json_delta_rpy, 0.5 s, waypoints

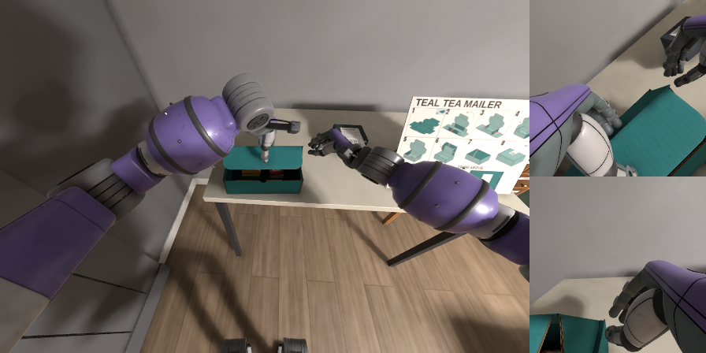R 611 -157 133, 39 60 -70, 92 -26 29, 11, tips 15 34 124, 21 60 125, 4 61 125, -13 62 122. L 553 -9 177, 2 0 -100, -98 20 -2, 53, tips 15 -14 124, 21 -83 126, 4 -81 126, -12 -77 122. Base. Head 0 50. Camera 167 0 518, 64 0 -77, 0 -100 0

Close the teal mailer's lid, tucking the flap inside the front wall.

{"right": {"position": {"x": 89.8, "y": 72.5, "z": -6.0}, "rotation": {"roll": -13.3, "pitch": 7.5, "yaw": 18.0}, "grip": 0.14, "thumb": {"thumb_x": 0.1, "thumb_y": -2.3, "thumb_z": 0.2}, "index": {"index_x": 0.0, "index_y": 1.3, "index_z": 0.2}, "middle": {"middle_x": 0.0, "middle_y": 0.6, "middle_z": -0.1}, "ring": {"ring_x": 0.0, "ring_y": 0.0, "ring_z": -0.1}}, "left": {"position": {"x": -0.1, "y": -0.1, "z": -0.4}, "rotation": {"roll": -0.1, "pitch": 0.1, "yaw": 0.0}, "grip": 0.55, "thumb": {"thumb_x": 0.1, "thumb_y": -0.7, "thumb_z": 0.1}, "index": {"index_x": 0.0, "index_y": 1.0, "index_z": 0.0}, "middle": {"middle_x": 0.0, "middle_y": 0.7, "middle_z": -0.1}, "ring": {"ring_x": 0.0, "ring_y": -0.4, "ring_z": 0.0}}, "base": {"forward": 0.1, "left": -0.1, "turn_left": 0.0}}
